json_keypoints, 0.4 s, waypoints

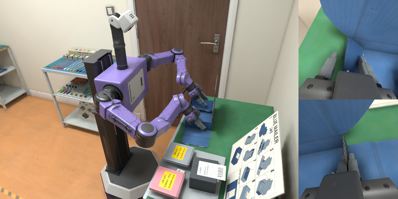R 529 -1 805, 67 5 -74, 8 -100 0, 7. L 498 203 839, 68 7 -73, 8 -100 -3, 56. Base. Camera 674 -981 1641, -36 75 -55, 92 39 -7
{"right": {"points": [448.9, -6.9, 893.6, 528.3, 12.8, 804.7, 530.3, -13.9, 804.7]}, "left": {"points": [416.1, 194.5, 926.0, 500.9, 165.2, 837.6, 494.8, 241.4, 839.7]}, "base": [0.0, 0.0, 0.000]}

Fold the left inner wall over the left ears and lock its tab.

{"right": {"points": [449.8, -6.6, 886.5, 529.4, 9.6, 797.6, 531.0, -10.4, 797.7]}, "left": {"points": [417.3, 181.8, 904.5, 501.3, 173.4, 811.1, 495.5, 247.0, 830.5]}}
